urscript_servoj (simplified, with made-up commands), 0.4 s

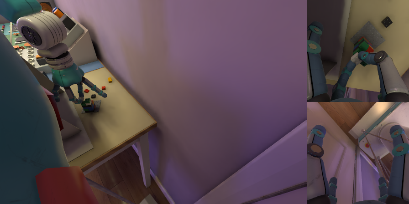R joints 11 39 -86 97 -164 60 172, 122 -222 671, -1 0 -100, 0 100 0, 126, tips 0 -73 123, 72 0 123, 0 72 123, -72 0 123. L joints 25 98 -86 125 50 -37 -72, 174 477 875, 0 0 -100, 59 81 0, 9, tips 0 10 122, 76 0 121, 0 -13 123, -83 0 119. Torso joints 591. Base. Head 47 45. Camera 131 59 1187, 48 52 -71, 73 -68 0
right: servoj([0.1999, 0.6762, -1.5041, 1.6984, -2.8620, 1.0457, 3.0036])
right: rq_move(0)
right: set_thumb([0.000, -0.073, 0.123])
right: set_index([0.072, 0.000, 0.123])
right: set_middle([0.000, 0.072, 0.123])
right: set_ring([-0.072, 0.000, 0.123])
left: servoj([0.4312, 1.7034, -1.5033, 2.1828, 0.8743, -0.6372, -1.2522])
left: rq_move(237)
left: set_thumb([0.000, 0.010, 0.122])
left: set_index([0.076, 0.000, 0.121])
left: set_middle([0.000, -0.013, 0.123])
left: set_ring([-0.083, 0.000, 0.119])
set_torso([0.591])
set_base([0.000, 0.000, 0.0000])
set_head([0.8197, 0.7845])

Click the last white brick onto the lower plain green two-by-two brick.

left: servoj([0.4282, 1.6708, -1.5009, 2.1549, 0.8683, -0.6411, -1.2391])
left: rq_move(255)
left: set_thumb([0.000, -0.014, 0.104])
left: set_middle([0.000, 0.021, 0.095])
left: set_ring([-0.085, 0.000, 0.117])
set_head([0.8184, 0.7841])
